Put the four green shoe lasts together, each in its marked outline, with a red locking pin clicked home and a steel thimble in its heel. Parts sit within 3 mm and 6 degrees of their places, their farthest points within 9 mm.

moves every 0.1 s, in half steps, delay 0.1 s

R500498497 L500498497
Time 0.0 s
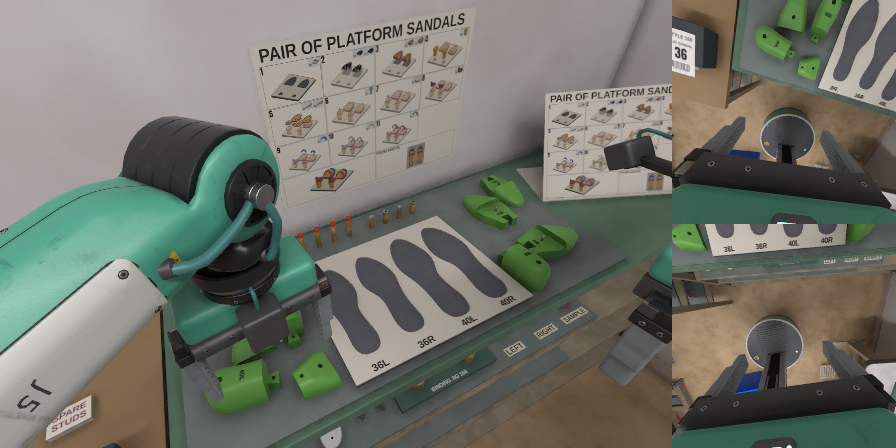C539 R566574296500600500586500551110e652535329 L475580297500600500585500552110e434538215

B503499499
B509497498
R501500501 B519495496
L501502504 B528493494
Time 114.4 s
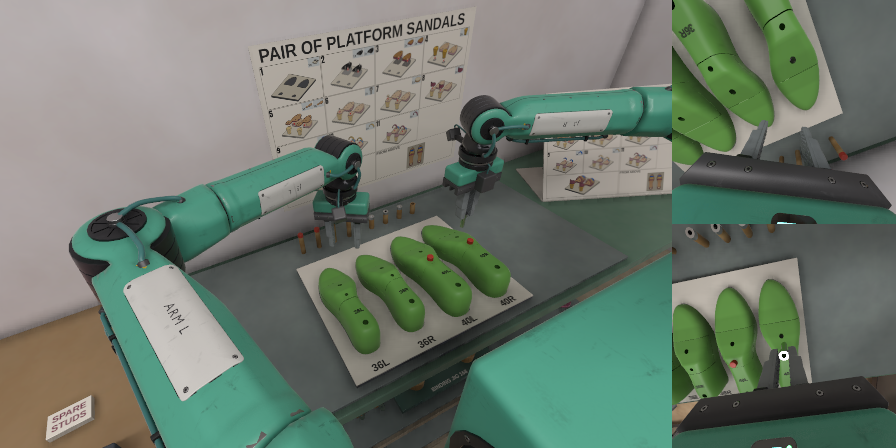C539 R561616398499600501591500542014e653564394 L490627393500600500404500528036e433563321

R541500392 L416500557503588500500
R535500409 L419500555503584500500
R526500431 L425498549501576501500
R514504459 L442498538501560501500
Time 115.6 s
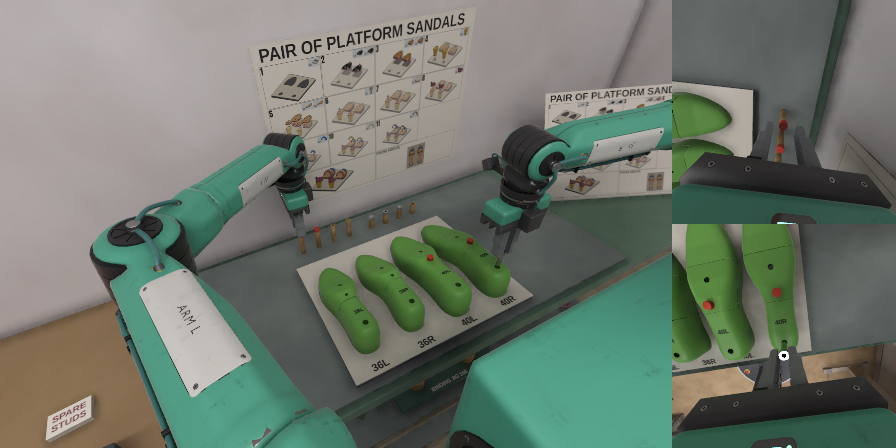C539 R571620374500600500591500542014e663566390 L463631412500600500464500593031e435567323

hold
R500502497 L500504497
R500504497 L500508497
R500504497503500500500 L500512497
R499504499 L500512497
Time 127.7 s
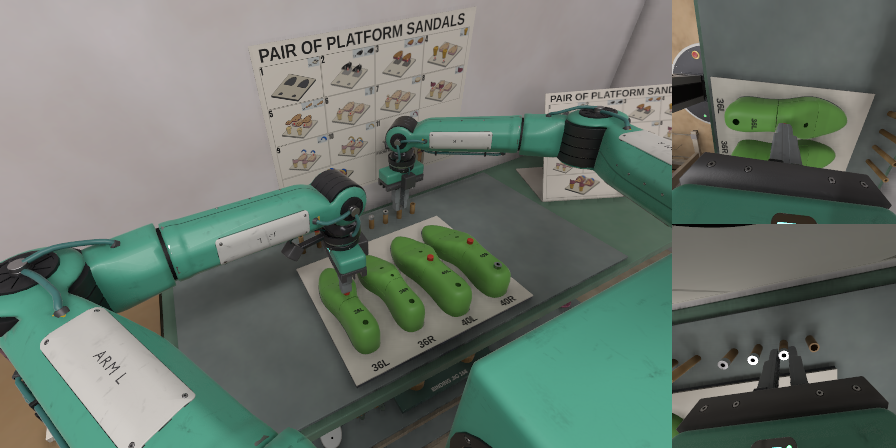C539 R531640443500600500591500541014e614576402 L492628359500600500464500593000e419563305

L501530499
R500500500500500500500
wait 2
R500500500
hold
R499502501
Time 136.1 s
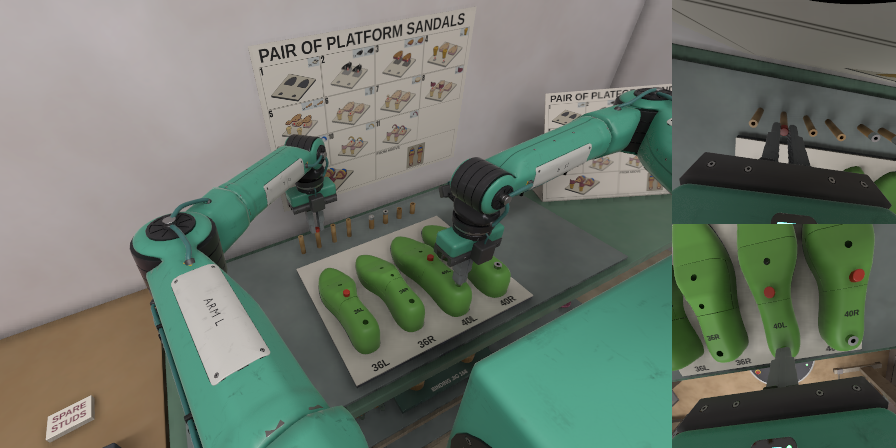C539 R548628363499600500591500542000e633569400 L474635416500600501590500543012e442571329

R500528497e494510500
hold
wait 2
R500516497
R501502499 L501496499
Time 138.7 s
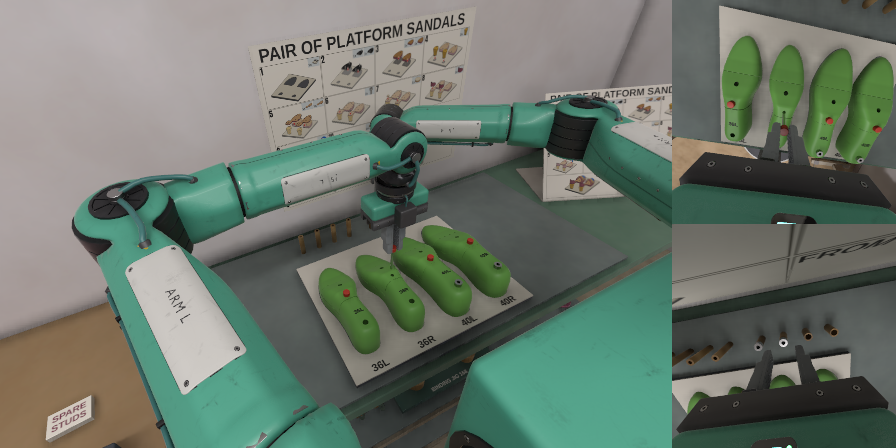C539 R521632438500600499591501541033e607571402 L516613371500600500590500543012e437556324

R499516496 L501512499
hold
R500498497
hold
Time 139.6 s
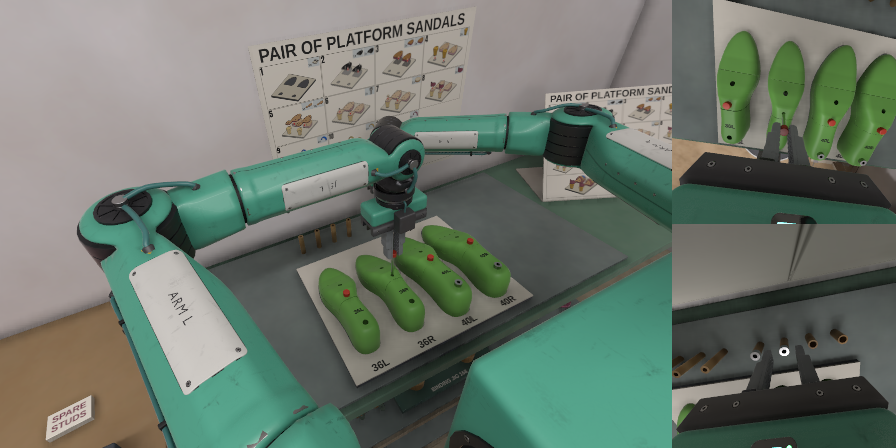C539 R521638438499600500591501541033e607574402 L516616371502600499590499543012e436558324

R500508497 L500520497
R501506499 L500522497
L501522499
L501520499
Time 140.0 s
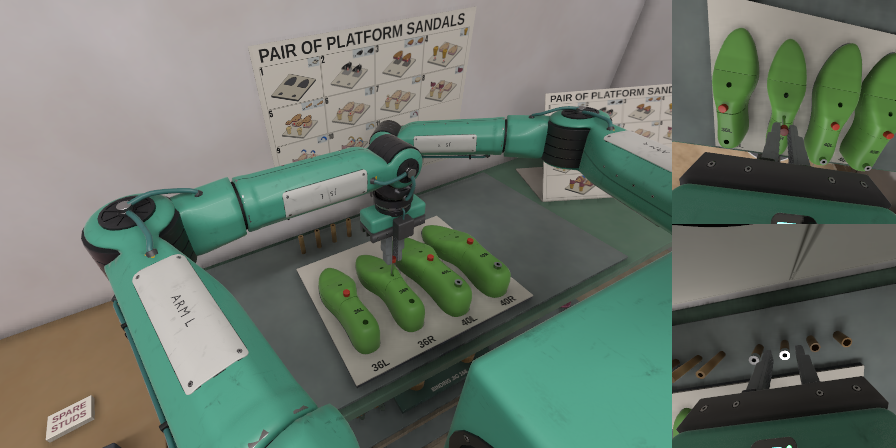C539 R521640438499600500591501541033e606576402 L516621371502600498590499543012e436561324

R500498497 L500518497
L500516497
hold
hold
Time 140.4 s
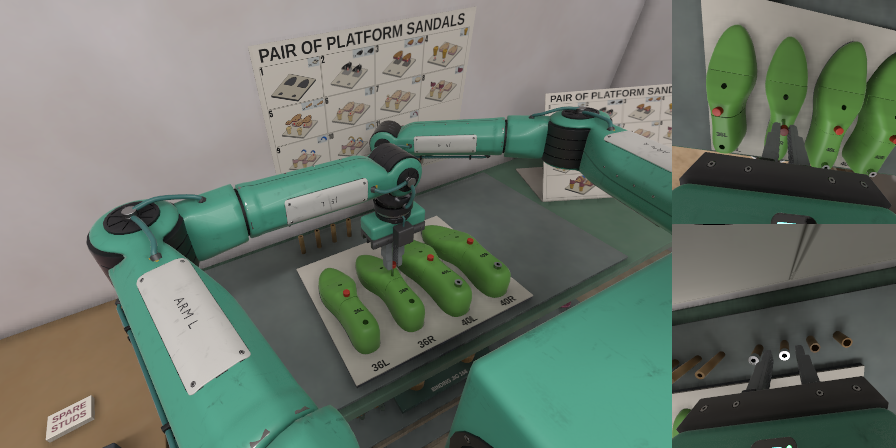C539 R521640438499600500591501541033e606576402 L516624371502600499590499543012e436563325

hold
L499502499500500500515
R503498497500500500467 L499500499
hold
hold
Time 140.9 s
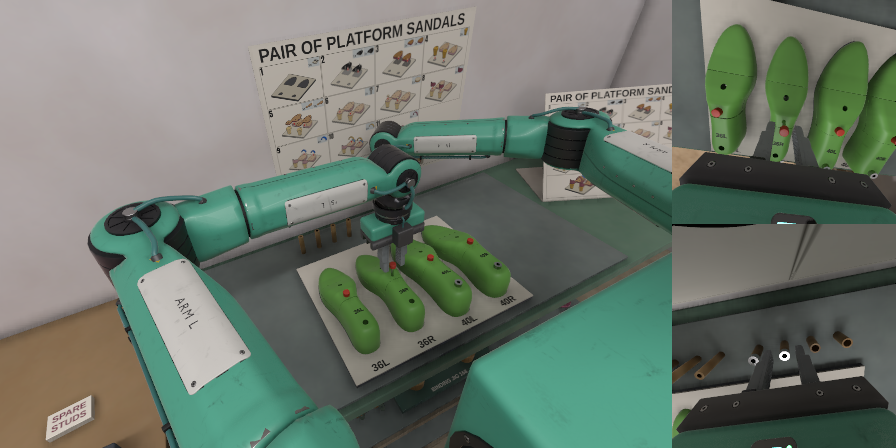C539 R521640438499600500591501541032e607576402 L516625371502600498590499543027e436563324

hold
L500496497
L500486497
L500478497
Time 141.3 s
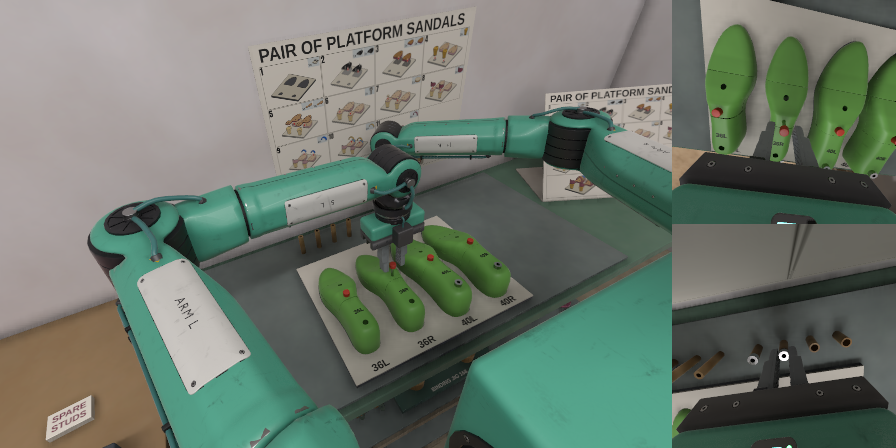C539 R521640438499600500591501541014e607576402 L516624371502600498590499543027e436563324

L500484497501500501500
L502492496504500504473
hold
L501500499
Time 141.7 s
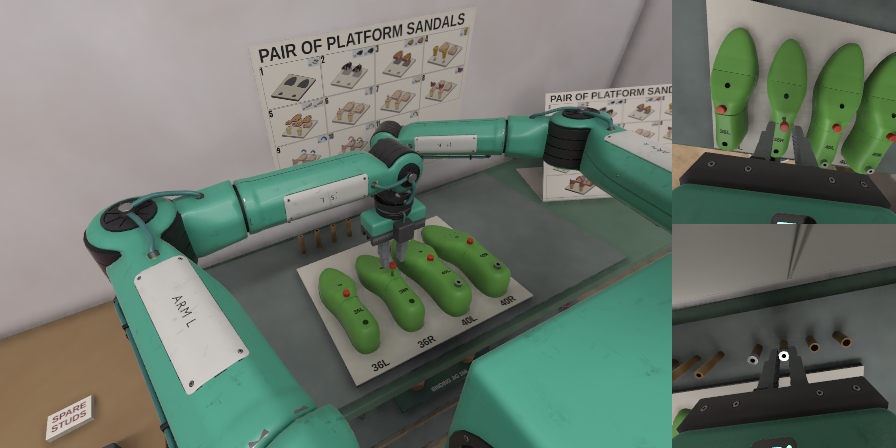C539 R521640438499600500591501541014e607576402 L516621371500600500590500543016e436561324

L500502500
L500504497
L500510497
L500516497
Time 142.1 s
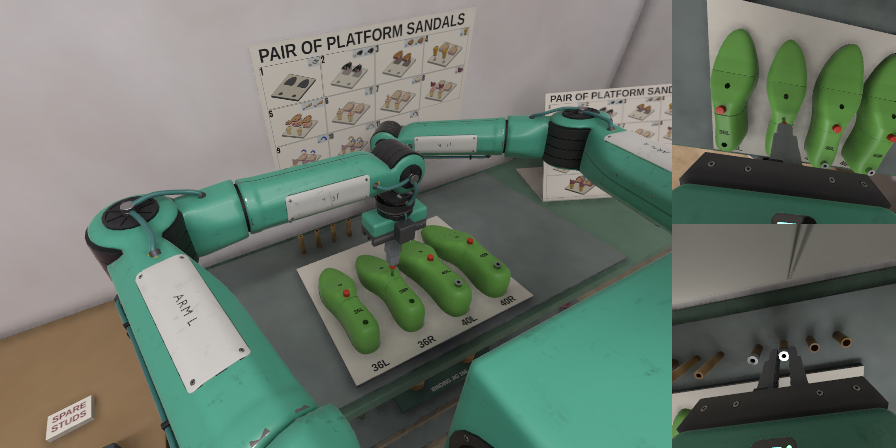C539 R521640438499600500591501541014e607576402 L516622371500600500590500543000e437561325

L500520497
L500530497
L499538499
L499542499
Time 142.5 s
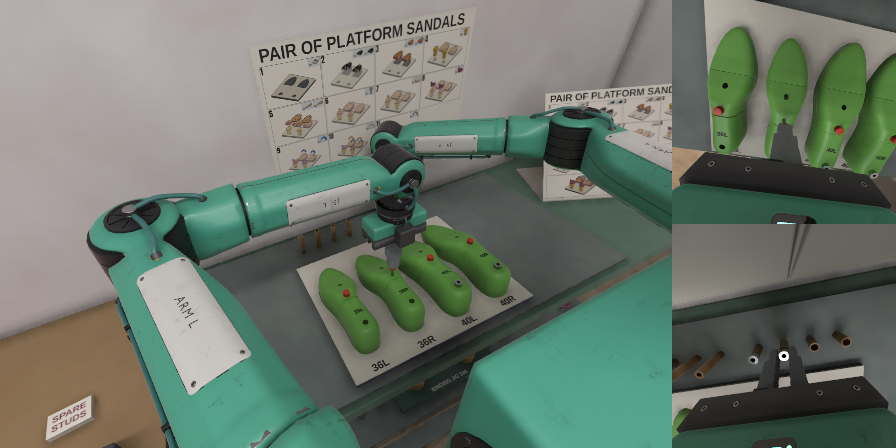C539 R521640438499600500591501541014e607576402 L516624371500600500590500543000e437563325

L500542497
L500538497
L500528497
hold
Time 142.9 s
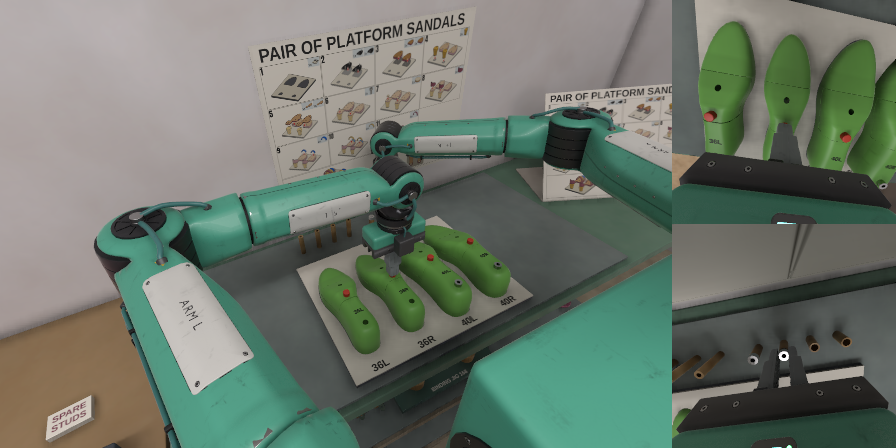C539 R521640438499600500591501541014e607576402 L516629371500600501590500543000e437565325

hold
R499484499 L499514499
R499468499 L499496499
R502440496 L496462498e500472497
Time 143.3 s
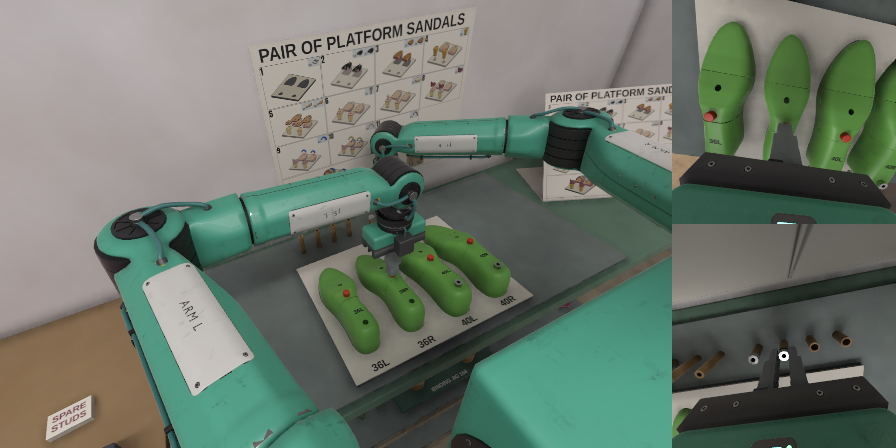C539 R521639438499600500591501541014e606575402 L516629371500600500590500543000e437565325

R502420487 L489424500e493456490
R501412460 L465412501e481456477
R502420435 L436422505500500500533
R504446408 L405446513
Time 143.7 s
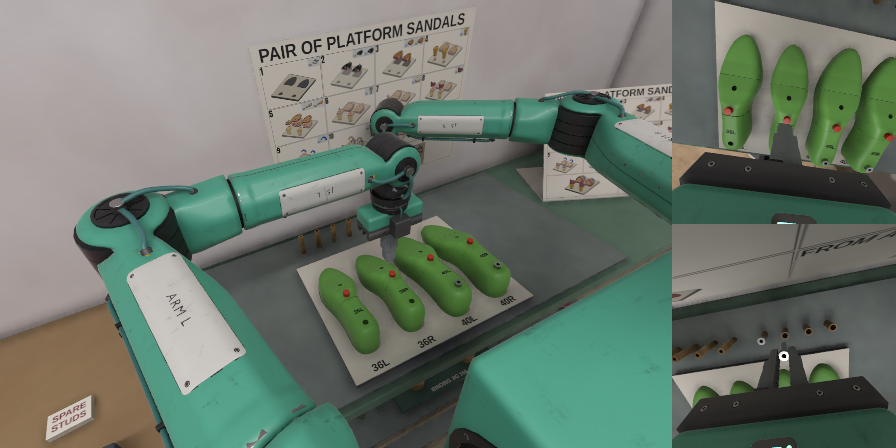C539 R521624435499600500591501542014e609568402 L512617371500600500590500543000e434558322

R503472387 L385472515
R503488378 L376490518
R503496376 L378496517
R505500374e500498500 L378498517
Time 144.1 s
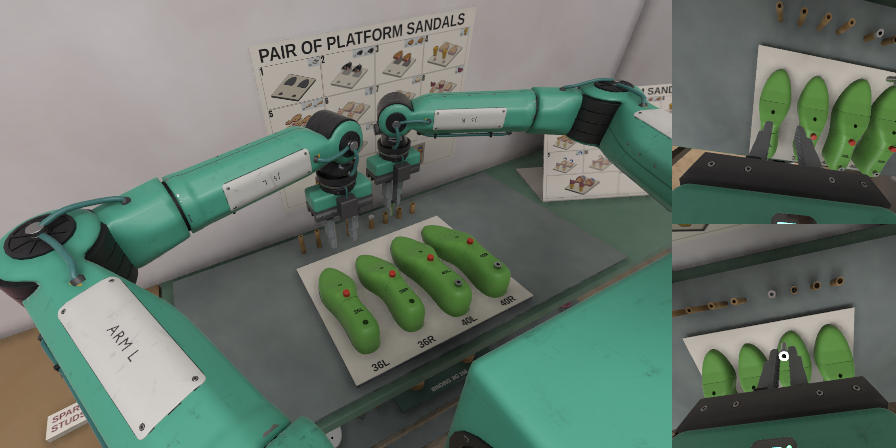C539 R522616412499600501591500542014e615564402 L489609375500600500590500543033e423556310

R506500373e494496500 L378500517
R505500374e486496500 L385502515
R505502374e477496499 L398506514
R505500374 L425514511
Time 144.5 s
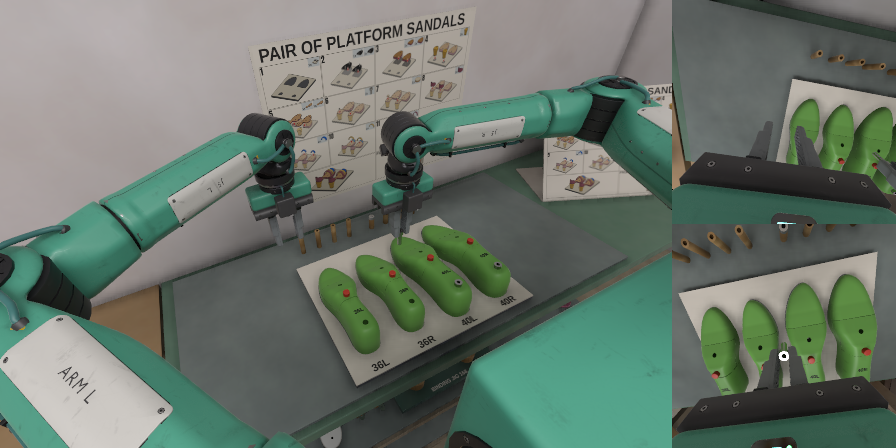C539 R523616385500600501591500542014e614562402 L462609379501600500591500542033e416558299

R504498380 L456520506
R505500398 L480516502
R503500422
R503502453
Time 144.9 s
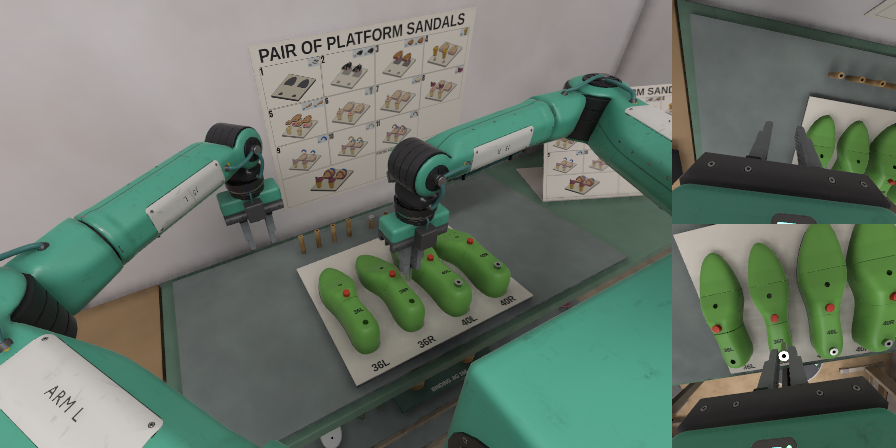C539 R524616360500600501591500541014e607561401 L450613380500600500591500542033e413561295

R503506480
R503516494
R501522499
R501514499
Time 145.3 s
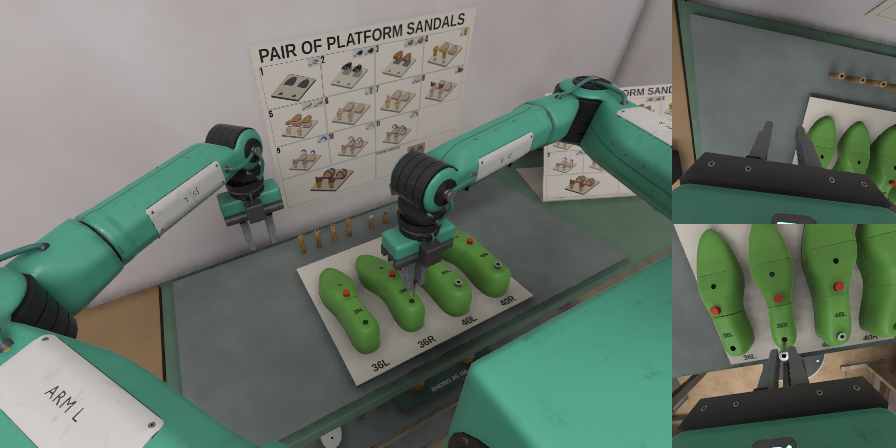C539 R524618354500600500591500541014e604562401 L450613380500600500590500543033e414561295

R503504497
hold
hold
hold
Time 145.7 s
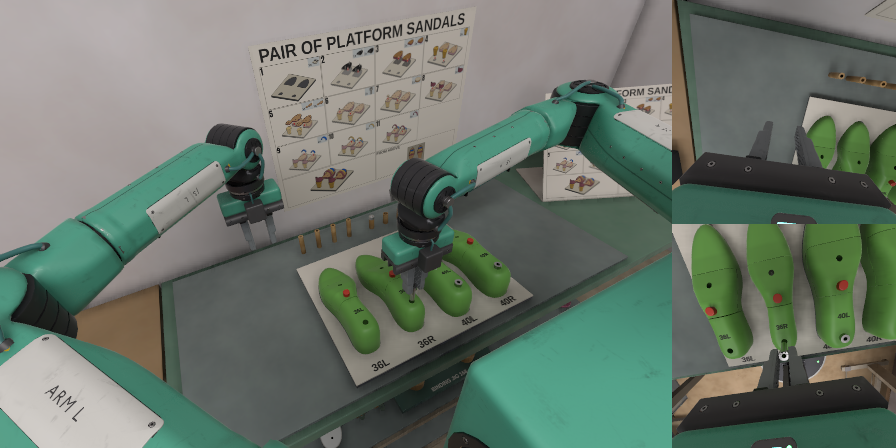C539 R524620354500600500591500541014e604563401 L450613380500600500590500543033e414561295

hold
hold
R503498500 L504496499
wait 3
R501502499
R501504499
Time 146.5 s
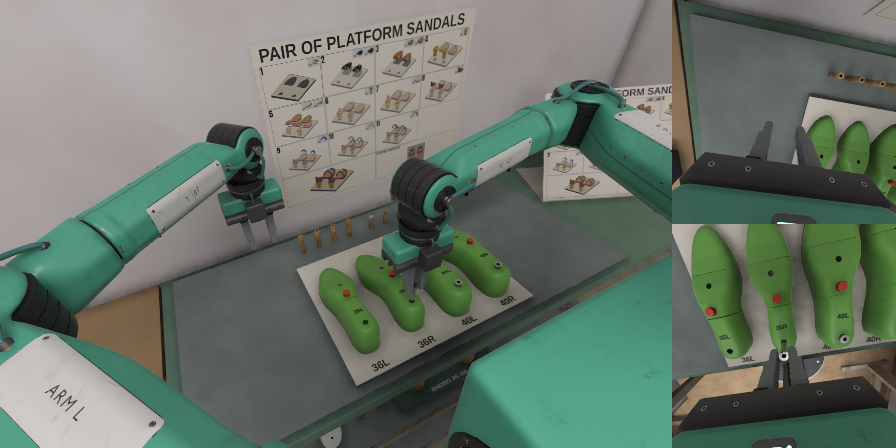C539 R524620354500600500591500541014e604563401 L451613380500600500590500543033e414561296

R503506500501498501500
R503506500
R503506497
R503506497
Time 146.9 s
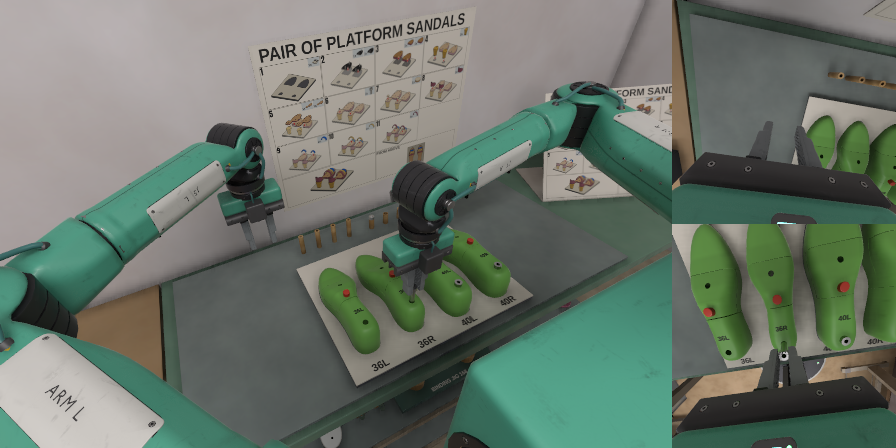C539 R524622354499600501591500542014e604564401 L451613380500600500590500543033e414561296

R501506499
R501504499
hold
hold
R501504499500528500500
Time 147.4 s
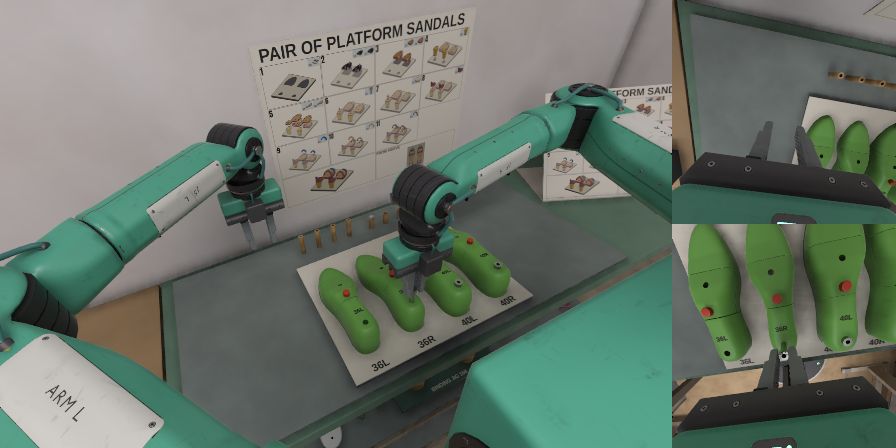C539 R524623354499600501591500542014e604565401 L451613380500600500590500543033e414561296

R501506499500556500500e501500501
R501506499500566500500
R501504499500558500500
R501504499500512500500
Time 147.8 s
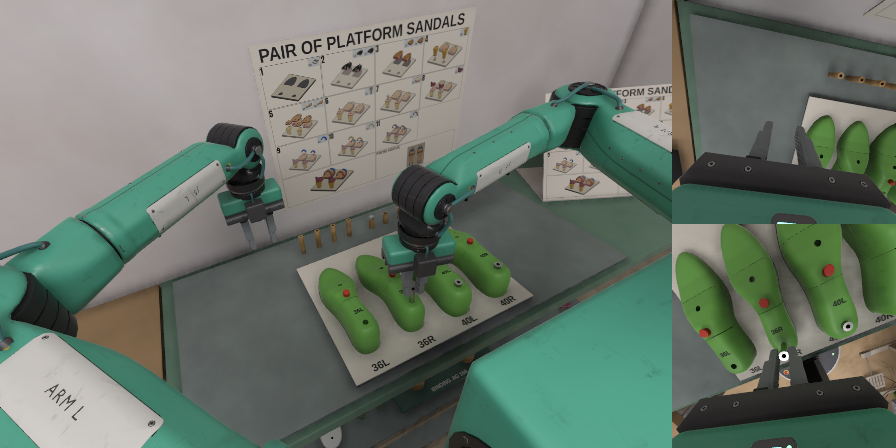C539 R524623354500600501599500511014e604564401 L451613380500600500590500543033e414560296

R504504499500462500500 L501498499
R504504499500438500500
R503504500499438499500
R501504499499462499500
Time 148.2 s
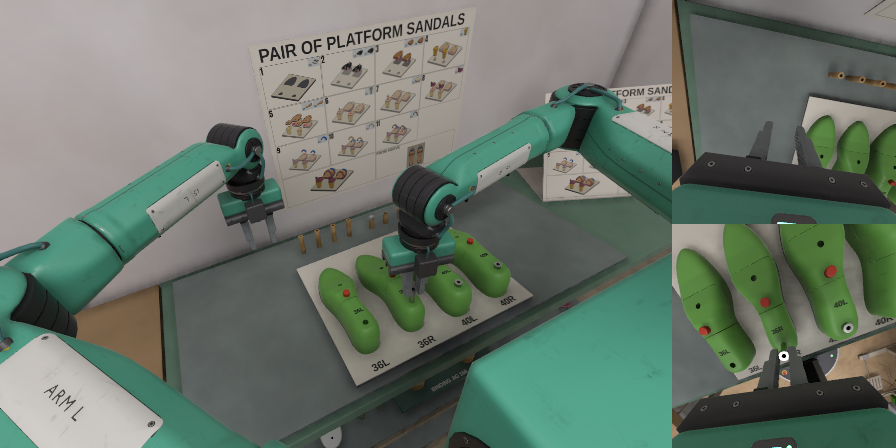C539 R524623354499600501597500526014e604565401 L451613380500600500590500543033e414560296

R501504499500486500500
hold
hold
R503502500500500500515
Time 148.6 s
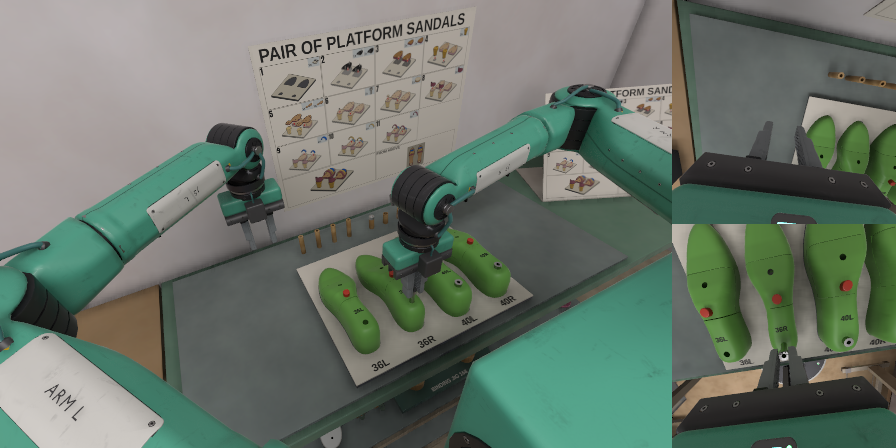C539 R524623354500600501591500542014e604565401 L451613380500600500590500543033e414560296

R503500500
R501498499
R503494497
R503486497
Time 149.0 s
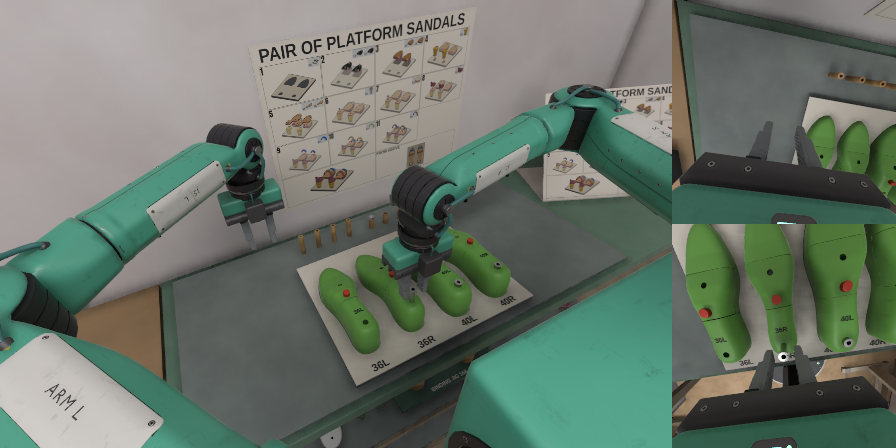C539 R524624354500600501591500542029e604565401 L451613381500600500590500543033e414560296

R501478499
R500482500
R500492500499500499471
hold
